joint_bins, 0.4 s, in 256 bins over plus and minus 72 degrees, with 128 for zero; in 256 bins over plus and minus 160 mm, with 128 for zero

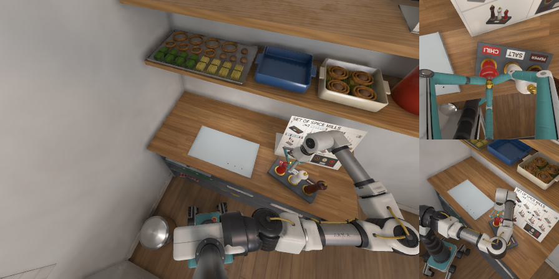R joints 64 104 -59 111 -83 91 -14, 325 -502 150, 0 -1 -100, -92 -38 1, 13, tips 0 -12 167, 11 6 167, -11 7 167. Torso joints 362. Base. Camera 66 -18 1009, 48 -4 -87, -10 -100 -1

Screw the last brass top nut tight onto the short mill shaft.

127 129 125 129 127 123 128 0 128 128 128 128 128 127 128 128 128 128 128 128 128
